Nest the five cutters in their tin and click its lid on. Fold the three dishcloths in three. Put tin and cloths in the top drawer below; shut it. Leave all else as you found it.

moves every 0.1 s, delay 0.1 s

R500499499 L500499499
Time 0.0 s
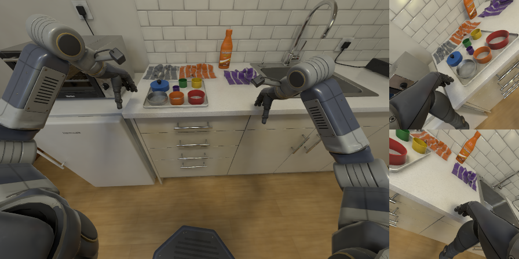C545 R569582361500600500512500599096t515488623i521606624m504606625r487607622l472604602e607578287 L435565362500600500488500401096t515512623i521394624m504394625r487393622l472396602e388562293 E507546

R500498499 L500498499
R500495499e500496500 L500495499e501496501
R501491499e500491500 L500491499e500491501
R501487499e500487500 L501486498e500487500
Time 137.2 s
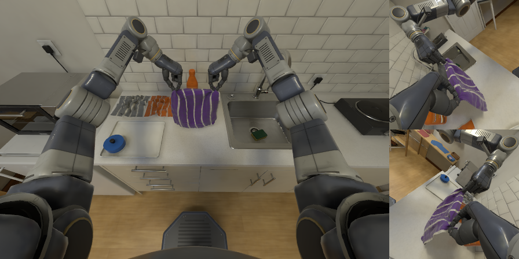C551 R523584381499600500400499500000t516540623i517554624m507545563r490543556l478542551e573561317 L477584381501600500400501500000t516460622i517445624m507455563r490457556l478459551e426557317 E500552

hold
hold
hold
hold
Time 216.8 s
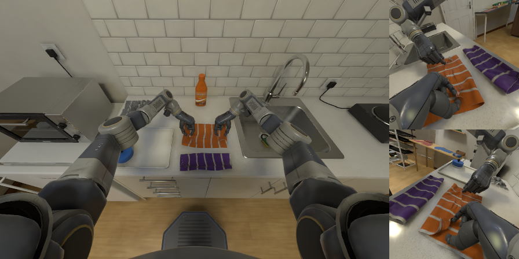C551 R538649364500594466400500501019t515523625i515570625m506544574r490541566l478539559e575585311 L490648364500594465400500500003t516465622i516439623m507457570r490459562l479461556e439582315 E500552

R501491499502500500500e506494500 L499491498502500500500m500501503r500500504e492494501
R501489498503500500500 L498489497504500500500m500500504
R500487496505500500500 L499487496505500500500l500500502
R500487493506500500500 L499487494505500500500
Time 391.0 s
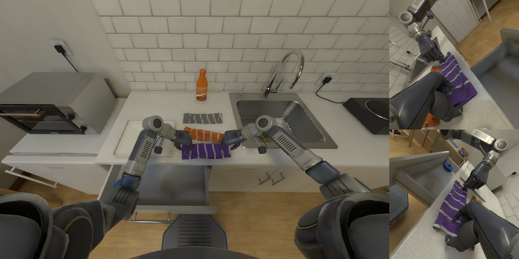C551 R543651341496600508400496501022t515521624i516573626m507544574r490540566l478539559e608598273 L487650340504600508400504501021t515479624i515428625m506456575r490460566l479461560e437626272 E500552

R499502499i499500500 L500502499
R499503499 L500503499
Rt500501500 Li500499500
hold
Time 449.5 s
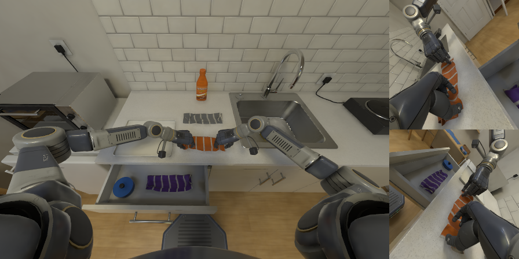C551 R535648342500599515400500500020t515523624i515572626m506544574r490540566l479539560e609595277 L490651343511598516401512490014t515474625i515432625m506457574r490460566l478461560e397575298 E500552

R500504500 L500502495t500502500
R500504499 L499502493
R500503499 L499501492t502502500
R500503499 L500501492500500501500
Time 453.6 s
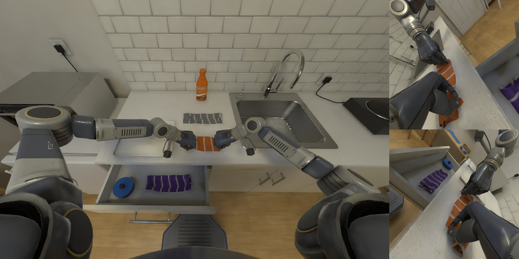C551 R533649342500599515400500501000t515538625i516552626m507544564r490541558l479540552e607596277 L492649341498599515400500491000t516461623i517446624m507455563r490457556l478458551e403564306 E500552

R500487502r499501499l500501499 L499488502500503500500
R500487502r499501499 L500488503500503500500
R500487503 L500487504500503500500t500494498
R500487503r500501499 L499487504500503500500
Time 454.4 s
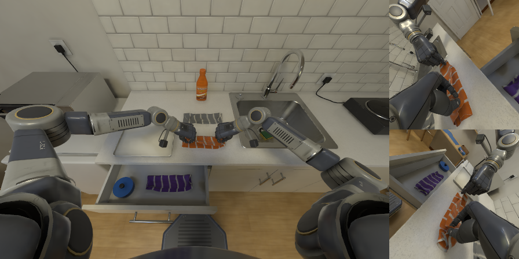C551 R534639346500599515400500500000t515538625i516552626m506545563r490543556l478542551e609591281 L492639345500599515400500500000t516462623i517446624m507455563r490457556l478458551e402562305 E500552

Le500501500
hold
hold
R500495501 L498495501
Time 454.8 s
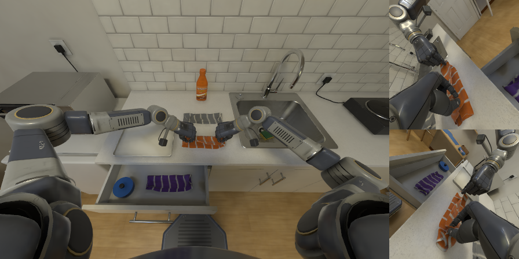C551 R534639346500599515400500500000t515538625i516552626m506545563r490543556l478542551e609590282 L492639345500599515400500500000t516462623i517446624m507455563r490457556l478458551e402562305 E500552

R500490504 L496490503
R500483508 L492484507
R500478511e499485513 L489479510
R500476511 L490476511
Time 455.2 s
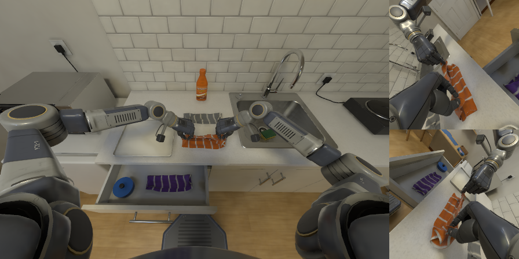C551 R534633349500599515400500500000t515538625i516552626m506545563r490543556l478542551e608588284 L489633348500599515400500500000t516462623i517446624m507455563r490457556l478458551e401561304 E500552

R500475510499500500500 L491475510e498490499
R500474509 L493474509499500500500e500489501
R501473508499500499500e498492507 L495473509498500500500t502492498i501509497e502490502
R500473507498500500500e496484513 L497473508t501496499i500505498e504490503
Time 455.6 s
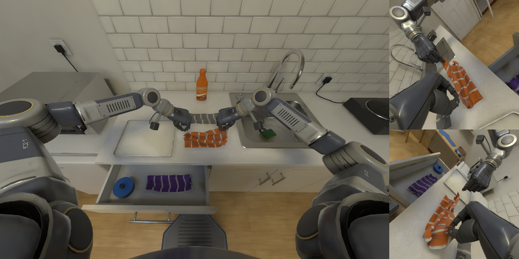C551 R534622353500599514400500500000t515538625i516552626m506545563r490543556l478542551e608582289 L486622353500599514400500500000t515459622i517448624m507455563r490457556l478458551e399556303 E500552

R500474507498500500500 L498473507498500500500t501494498i500507497e503490502
R500473506498500500500 L498472507498500500500t500501502i499499502m499502512r500503510l501503509e506488504
R499473504498500500500 L499472506498500500500
R500473503 L499472505t500499501i500501501
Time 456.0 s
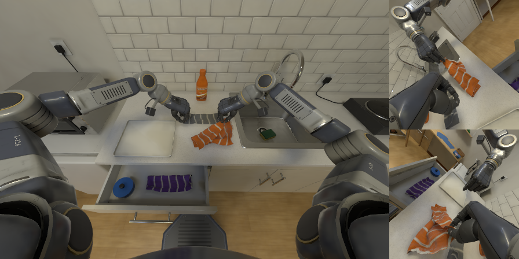C551 R534610357500599510400500500000t515538625i516552626m506545563r490543556l478542551e607574294 L485610356500599511400500500000t515460624i516447625m506457569r490459561l479461556e401551304 E500552

R500472502499500500500 L499471503499500500500t500499500m500499502
R500476501498500500500 L499475501498500500500t501491497i502510497m500499499r500500499l500499499
R500487499 L499486500t502484494i503517493m501500497r500500497l501500497e504493502
Lt502483494m500500497l501500497
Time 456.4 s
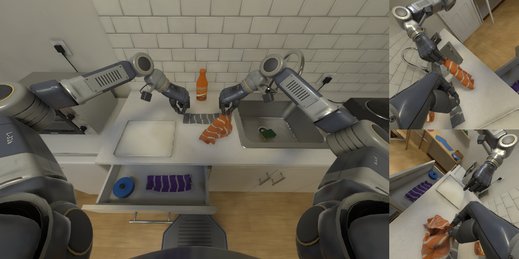C551 R534600358500600508400500501000t515538625i516552626m506545563r490543556l478542551e605569297 L484599358500600508400500500000t515459624i517449625m506456573r490460565l478461559e402547304 E500552

Lt501493498i501507498m500500497r500500497l501499497
R500499499 L500499499t501497499i500502499m500500497r500500497l501499497
Lm500500497
Li500503499m500500497r500499498l500499498
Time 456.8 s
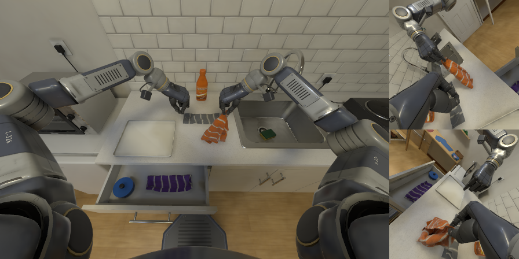C551 R534599358500600508400500501000t515538625i516552626m506545563r490543556l478542551e605568297 L484599358500600508400500500000t514460624i517450625m506456569r490460561l479460555e402545304 E500552

Lt501496499i500499500m501500500r500499501l500500501
Lm500500503r500500503l500501503
Lm500500504
Lr500500503l500500502
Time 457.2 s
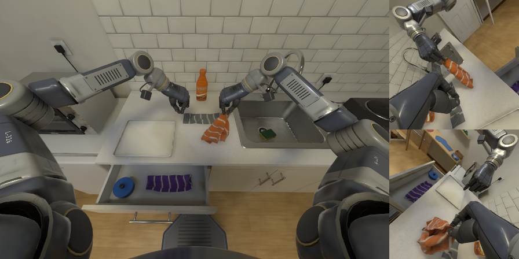C551 R534599358500600508400500501000t515538625i516552626m506545563r490543556l478542551e605568297 L484599358500600508400500500000t514461625i517450625m507456570r490459562l479461556e402545304 E500552

Lt501496499i500499500m500500502r500500502l500500502
Lt500497499
Lm500500501r500500501
Lm500500501
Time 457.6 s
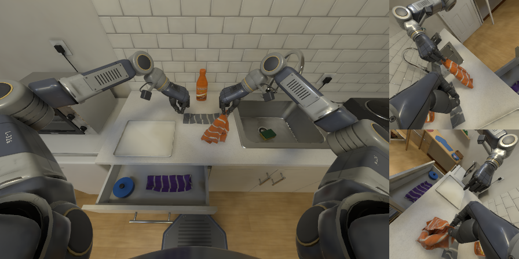C551 R534599358500600508400500501000t515538625i516552626m506545563r490543556l478542551e605568297 L484599358500600508400500500000t514461625i518450625m506456572r490459564l478461559e402545304 E500552

hold
Lt501496499
hold
hold
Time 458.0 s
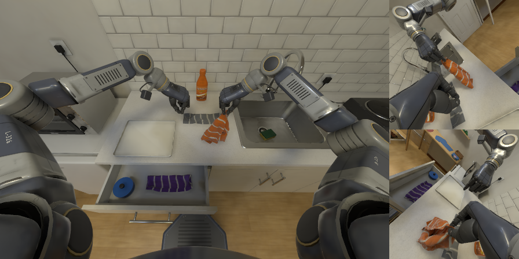C551 R534599358500600508400500501000t515538625i516552626m506545563r490543556l478542551e605568297 L484599358500600508400500500000t514461625i518450625m506457573r490459565l478461559e402545304 E500552

hold
hold
hold
hold
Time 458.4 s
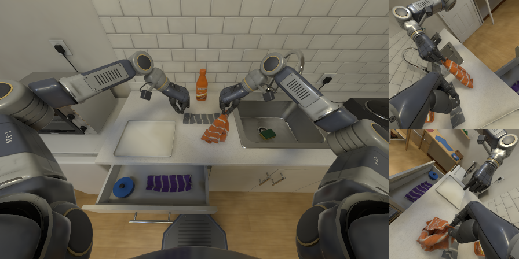C551 R534599358500600508400500501000t515538625i516552626m506545563r490543556l478542551e605568297 L484599358500600508400500500000t514461625i518450625m506457573r490459565l478461559e402545304 E500552

hold
Li500498500
Lt500497499
hold
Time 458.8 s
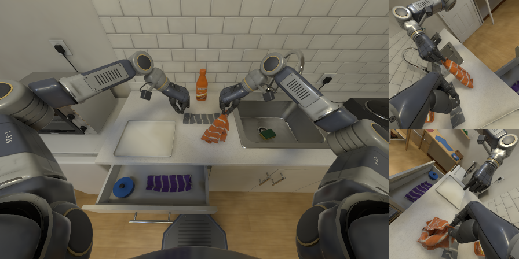C551 R534599358500600508400500501000t515538625i516552626m506545563r490543556l478542551e605568297 L484599358500600508400500500000t514461625i518450625m506457573r490459565l478461559e402545304 E500552

hold
hold
hold
Lt501496499
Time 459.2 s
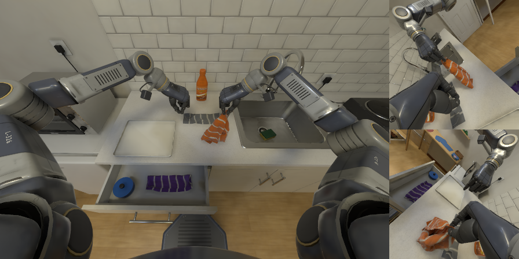C551 R534599358500600508400500501000t515538625i516552626m506545563r490543556l478542551e605568297 L484599358500600508400500500000t514462625i518450625m506457573r490459565l478461559e402545304 E500552

Lm500500499
hold
hold
hold
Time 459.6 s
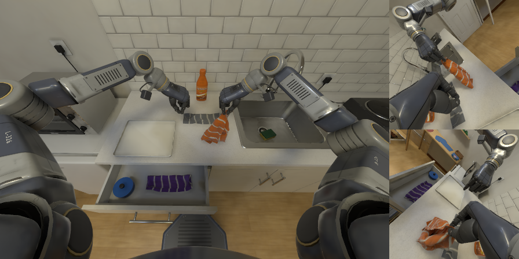C551 R534599358500600508400500501000t515538625i516552626m506545563r490543556l478542551e605568297 L484599358500600508400500500000t514461625i518450625m506456572r490459565l478461559e402545304 E500552

Lt500497499
hold
hold
hold
Lt500496499r500500499l501500499
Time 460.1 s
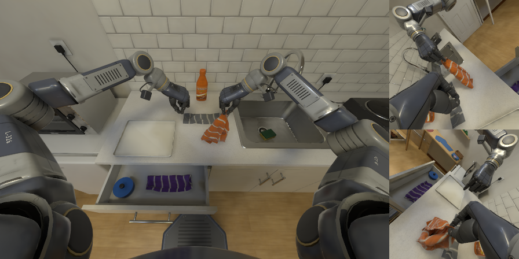C551 R534599358500600508400500501000t515538625i516552626m506545563r490543556l478542551e605568297 L484599358500600508400500500000t514462624i518450625m506456572r490459565l478461559e402545304 E500552

hold
hold
hold
Lt501497499
hold
hold
hold
Lt500496499i500499500
hold
hold
Li500498500
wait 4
Lt501497498
hold
Lt500496499
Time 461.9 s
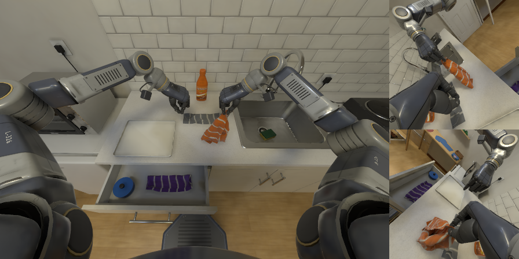C551 R534599358500600508400500501000t515538625i516552626m506545563r490543556l478542551e605568297 L484599358500600508400500500000t514462624i518450625m506456572r490459564l479461558e402545304 E500552

Lt500495498i500500499m500500498r500500499l500500499
L501501497i501499500
R500501499 L503505495502500500500t500499499i500496501m499500500r499500500l500499500
R500502500 L507510491503500500500t500503500i499491501m500500503r500500502l500500502
R501503501 L512516486505500500500t501505500i499489501
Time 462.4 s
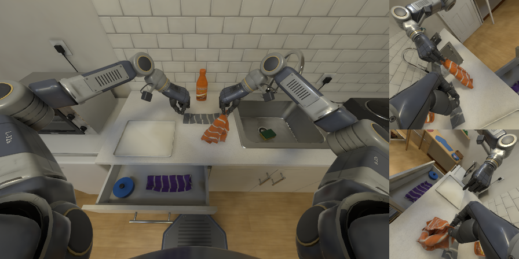C551 R534600358500600508400500501000t515538625i516552626m506545563r490543556l478542551e605568297 L485600357500600509400500500000t514462623i519451625m506456571r490460563l479461557e402546304 E500552

R501504502 L514521483507500500500t501503500i499491500r500500502
R501504502 L515523482507500500500i499496499m500500501l500500501e500500500
R501504502 L516522482507500499500t500499501
R502505502 L516522482507500499500i499501500
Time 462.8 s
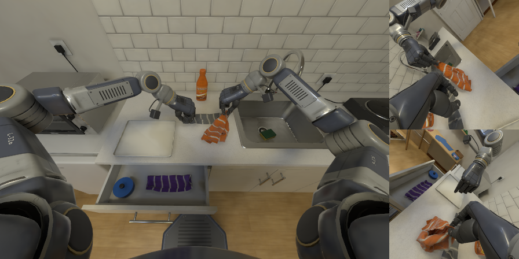C551 R535602359500600508400500501000t515538625i516552626m506545563r490543556l478542551e605569298 L491609351500598518400500500002t515465623i517441626m506457574r490460566l479461559e401546303 E500552

R502505502 L516522483507500500500
R501504502 L518521485506500500500t500499500
R501504502 L520521489506500500500i500501500e520492512
R502505503 L523520492506500500500e526493515
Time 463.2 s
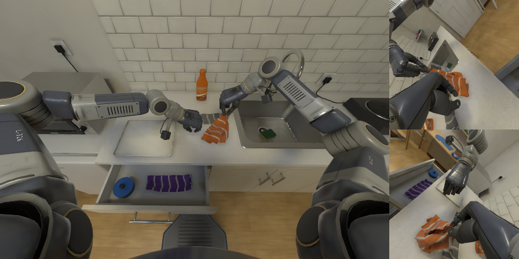C551 R535604361500600508400500501000t515538625i516552626m506545563r490543556l478542551e604570298 L499619345500596528400500500000t514464624i516442626m506457574r490459566l478461560e404545306 E500552

R502505503 L525519494505500500500e529496516
R502504502 L525519496504500500500t501499500i500501500e529501515
R501504502 L524518497505500500500
R501504502 L524518496505500499500
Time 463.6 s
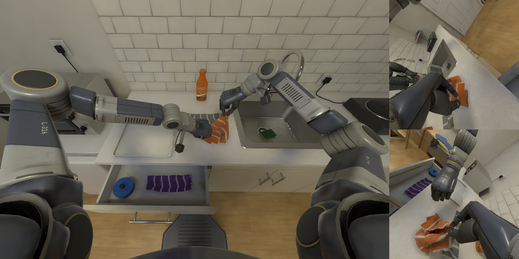C551 R536606362500600508400500501000t515538625i516552626m506545563r490543556l478542551e603571298 L510628343500594535400500500000t515464624i516443626m506457574r490459566l478461560e416543312 E500552

R501504502 L524519497504500499500t500499500
R500504502 L523520499504500500500
R500504502 L521520503504500500500
R501504502 L517520508503500500500
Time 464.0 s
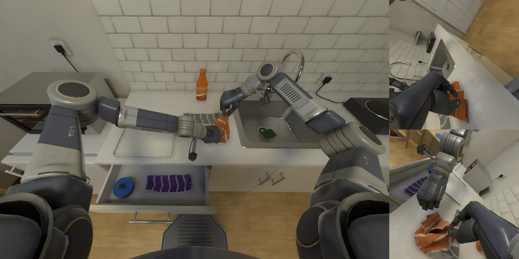C551 R537608364500600508400500501000t515538625i516552626m506545563r490543556l478542551e602572299 L519635343500592540400500501000t515463624i516444626m506457574r490459566l478461560e425555317 E500552

R501504502 L513519510
R500502501 L508514508
R499501500 L504508505
R499500499 L501503502
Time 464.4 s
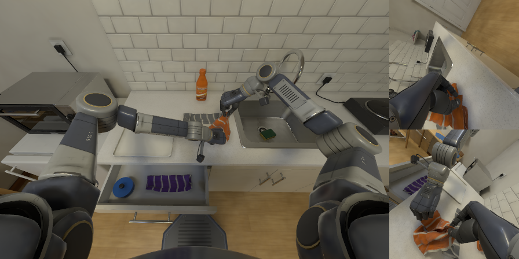C551 R538610365500600508400500501000t515538625i516552626m506545563r490543556l478542551e602573299 L527644346500590543400499501000t515463624i516444626m506457574r490459566l478461560e432562318 E500552

hold
hold
hold
L500502501
L500505505
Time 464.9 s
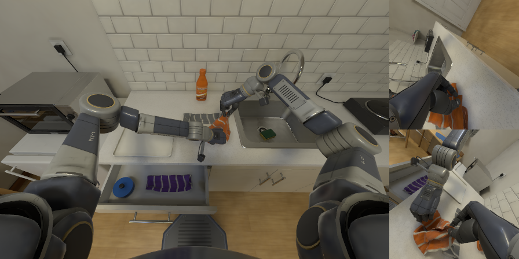C551 R538610365500600508400500501000t515538625i516552626m506545563r490543556l478542551e602573299 L528645348500590543400500501000t515463624i516444626m506457574r490459566l478461560e433563318 E500552

L501509508e508501501
L501511508e509502501
L501510505e508502501
L500508502e506502501
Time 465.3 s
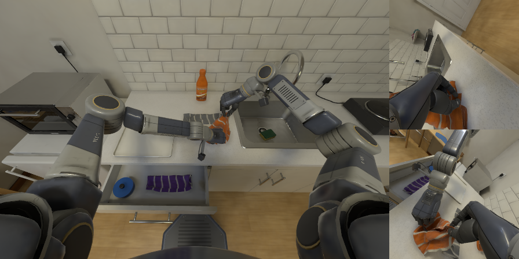C551 R538611365500600508400500501000t515538625i516552626m506545563r490543556l478542551e602573299 L528650351500590543400500501000t515463624i516444626m506457574r490459566l478461560e435565319 E500552

L499504500e502502500
Le501501500
hold
hold
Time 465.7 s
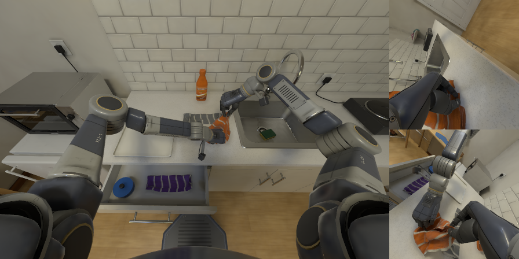C551 R538611365500600508400500501000t515538625i516552626m506545563r490543556l478542551e602573299 L529652352500590543400500501000t515463624i516444625m506457574r490459566l478461560e436565319 E500552

hold
R500501497 L497501495
R501503495 L495502491i499499500
R501507493 L494502485
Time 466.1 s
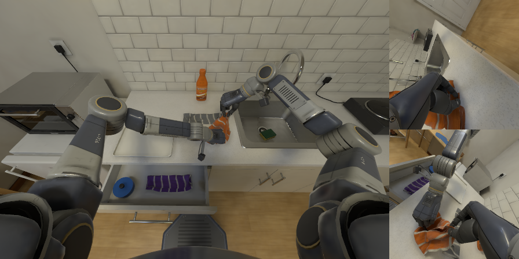C551 R538611365500600508400500501000t515538625i516552626m506545563r490543556l478542551e602573299 L528651351500590544400500501000t515463624i516443626m506457574r490459566l478461560e436566319 E500552

R502509491 L492502480
R503510490e505505493 L491502478
R503510489e505504493 L491502478
R502510489e504506493 L492502478
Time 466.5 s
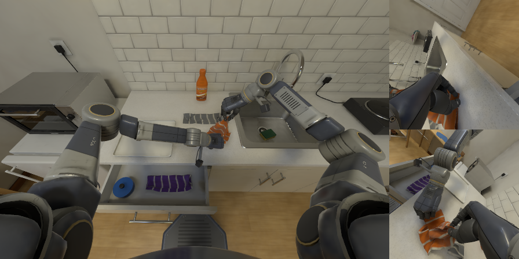C551 R539616361500600508400500501000t515538625i516552626m506545563r490543556l478542551e604576296 L526652344501590544400500501000t515463624i516443626m506456574r490459566l478461560e430571317 E500552

R502510491 L492502480
R502507493 L494502484i500501500
R501504495 L495502488
R500502497
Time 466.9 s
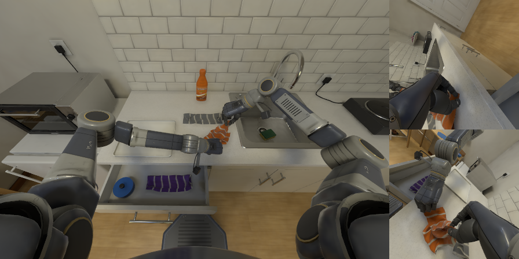C551 R540619358500600508400500501000t515538625i516552626m506545563r490543556l478542551e606579292 L523652338501590544400500501000t515463624i516443626m506456574r490459566l478461560e425575314 E500552

L498502496
Li500502499
hold
hold
hold
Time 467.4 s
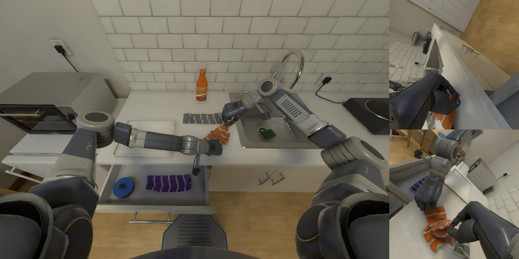C551 R541620358500600508400500501000t515538625i516552626m506545563r490543556l478542551e606579292 L523652336501590544400500501000t515463624i516443625m506456574r490459566l478461560e424576314 E500552

hold
Li500502500
R499501498 L497502498
R499503496 L494502498
R500507493 L489502498
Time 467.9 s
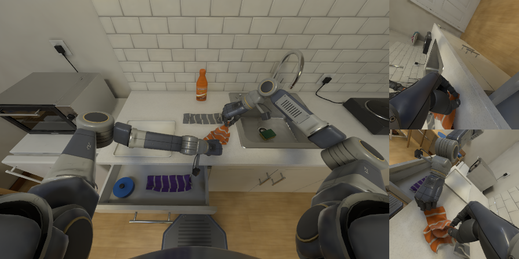C551 R541621357500600508400500501000t515538625i516552626m506545563r490543556l478542551e606580292 L523652336501590544400500501000t515463624i516443626m506456574r490459566l478461560e424576314 E500552

R500511490 L484502498e489494498
R500513488 L481502499e487494497
R500513488 L481502499i500504499e487495496
R501513488 L481502498e486496495
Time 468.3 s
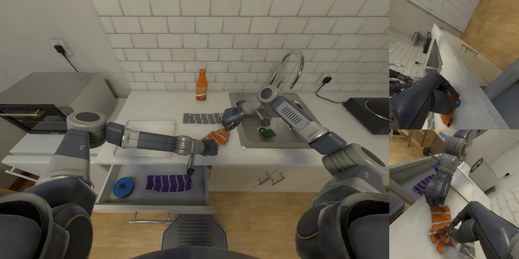C551 R541625353500600508400500501000t515538625i516552626m506545563r490543556l478542551e608583289 L517651336501590544400501501000t515463624i516442626m506456574r490459566l478461560e419574313 E500552

R500514488 L481502499i501504498e487495495
R500514489 L481502499e487494495
R499513489 L481502499e487493495
R498513488 L481501499e488493495
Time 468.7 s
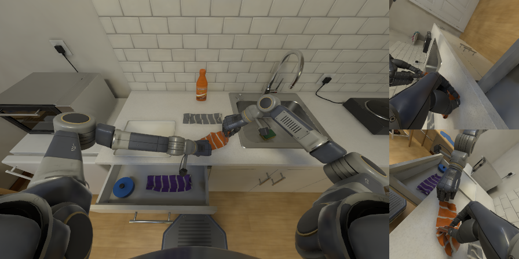C551 R542632349500600508400500501000t515538625i516552626m506545563r490543556l478542551e609587284 L509652336501590544400500501000t515462624i517446624m506456574r490459566l478461560e413573310 E500552

R497514488 L481501499i500499500e488492495
R498514489 L481501499t501502501e488491495
R498514489 L481501500i500499501e489491495
R498512491 L484501500t501498499i500501500e492493496
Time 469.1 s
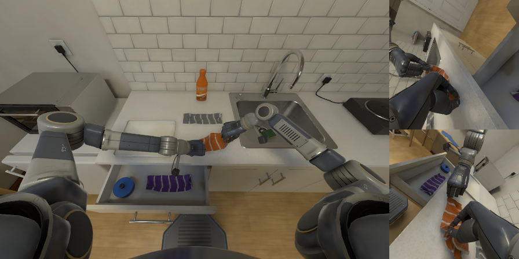C551 R541638344500600508400500501000t515538625i516552626m506545563r490543556l478542551e610591280 L503652336501590544400500501000t515462624i516445624m506456574r490459566l478461560e407570308 E500552

R498508493 L488502499t501492497i501506498m500500498r500500498l501500498e494495497
R499505495 L492502499t501490497i501508497m500500497r500500497e496497498
Lt500503501i500499501m500500501r500500501l501500500e499498500
Li499497502m500500502r500500502
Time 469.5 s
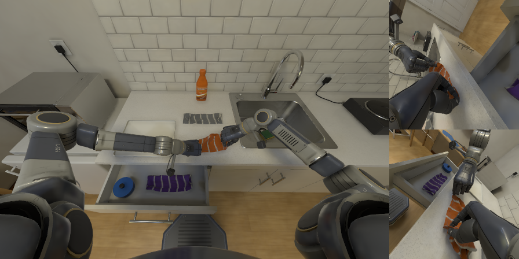C551 R541642342500600508400500501000t515538625i516552626m506545563r490543556l478542551e610593277 L498652336501590543400500501000t516457623i516446624m506456572r490460564l479461558e404568306 E500552

hold
Ll500500501
Li500496500
hold
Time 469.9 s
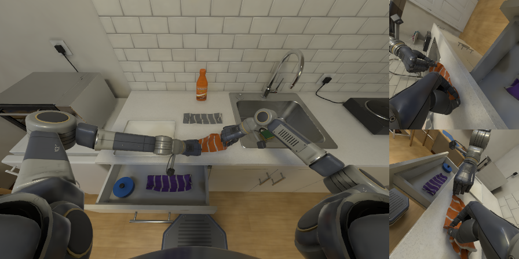C551 R541642342500600508400500501000t515538625i516552626m506545563r490543556l478542551e610593277 L498651336501590543400500501000t515462624i516446626m506456574r490459566l479461560e404568306 E500552

R500500500 Li499495501
Lt500501500
hold
hold
L499498500t500509500i498486500
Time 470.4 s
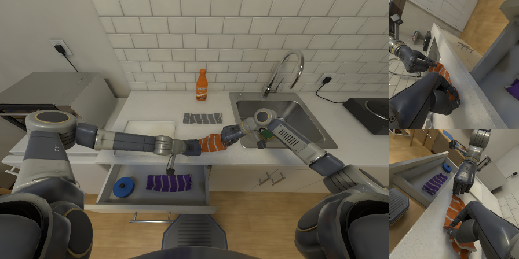C551 R541642342500600508400500501000t515538625i516552626m506545563r490543556l478542551e610593277 L498651336500590543400500501000t515463624i516445625m506456574r490459566l479461560e404567306 E500552

L500493501499500500500t500515500i498477500
L502488502495500500500i499483499
R500499499 L504486503491500500500i500495500
L504489503490500500500i501503500
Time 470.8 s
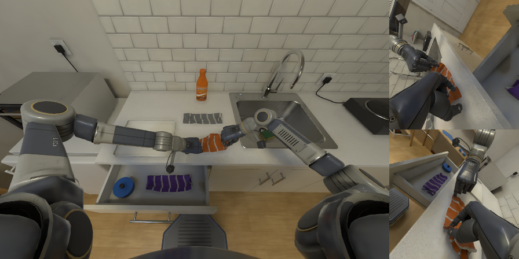C551 R541642342500600508400500501000t515538625i516552626m506545563r490543556l478542551e610593277 L498649336500592540400500501019t515475624i515425625m506456574r490459566l479461560e406561308 E500552

L504490507492499500500i500504500
L504490508492499499500e562440508
L504490505492500499500e545460502
L502493501493501500500i500501500e519485500
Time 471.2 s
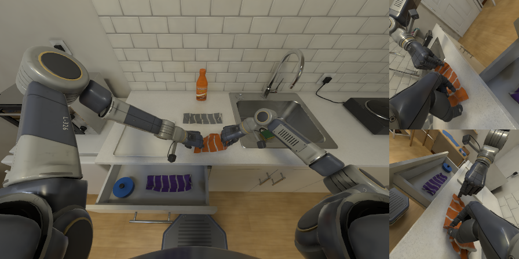C551 R541642342500600508400500501000t515538625i516552626m506545563r490543556l478542551e610593277 L500644339501596526400501501021t515478624i515428625m506456574r490459566l479461560e427534314 E500552

L499497500495499501500e503498500
L497499500497499501500
hold
hold
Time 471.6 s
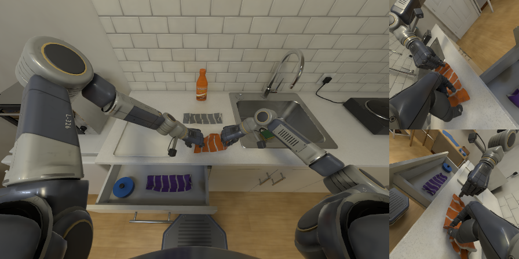C551 R541642342500600508400500501000t515538625i516552626m506545563r490543556l478542551e610593277 L500643340500598520400500501021t515478624i515428625m506456574r490459566l479461560e432530314 E500552

hold
hold
L502501499499500500500
L505504499498500500500
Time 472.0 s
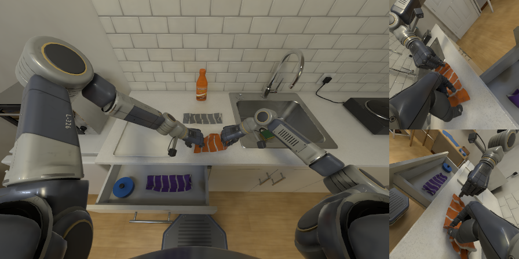C551 R541642342500600508400500501000t515538625i516552626m506545563r490543556l478542551e610593277 L500643340500598520400500501021t515478624i515428625m506456574r490459566l479461560e432530314 E500552

L509507500496500500500
L512509500495500500500e512511506
L511508500496500500500
L506505500
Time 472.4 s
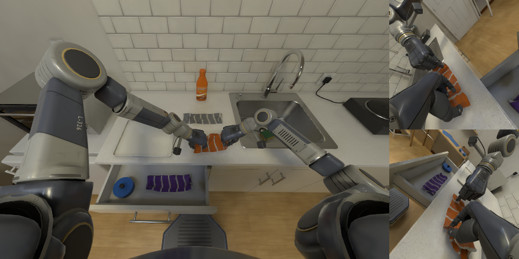C551 R541642342500600508400500501000t515538625i516552626m506545563r490543556l478542551e609593277 L505646340500599513400500501021t515478624i515428625m506456574r490459566l479461560e437533316 E500552

L502502499
hold
hold
hold
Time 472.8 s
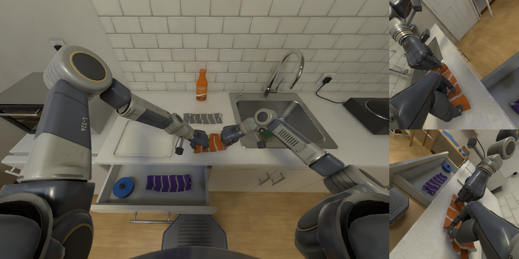C551 R541642342500600508400500501000t515538625i516552626m506545563r490543556l478542551e610593277 L506647340500599513400500501021t515478624i515428625m506456574r490459566l479461560e439534316 E500552

L500503499
L500507499
L499508499
L499507499
